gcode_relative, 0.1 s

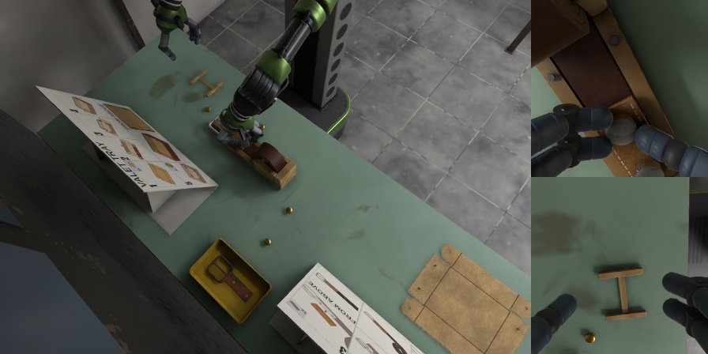R 427 -80 128, -2 0 -100, -100 -2 2, 69, tips 0 -43 145, 12 42 146, -12 42 146. L 501 242 34, -1 1 -100, 85 -53 -1, 15, tips 0 20 129, 12 -13 131, -12 -12 131. Base. Camera 757 660 903, -23 -31 -92, -70 71 -6

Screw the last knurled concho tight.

T1 G91 G1 X0.0 Y0.0 Z0.0 A0.0 B0.0 C0.0 S69.3
T2 G91 G1 X0.0 Y0.0 Z0.0 A0.0 B0.0 C-2.0 S10.7
T2 M100 (thumb) 0.0 -0.9 0.2
